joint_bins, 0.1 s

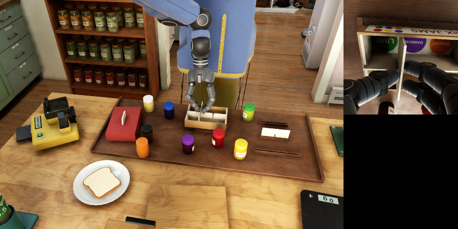R joints 128 19 -114 133 -60 2 108, 589 18 950, 29 8 -95, -6 100 7, 5, tips 0 -14 174, 15 13 178, -15 13 177. Torso joints 564. Base. Camera 1587 162 1714, -76 -21 -62, -24 97 -3

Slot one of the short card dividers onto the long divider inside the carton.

128 128 128 127 128 129 128 74 128 122 128 128 130 128 128 130 128 128 128 128 128
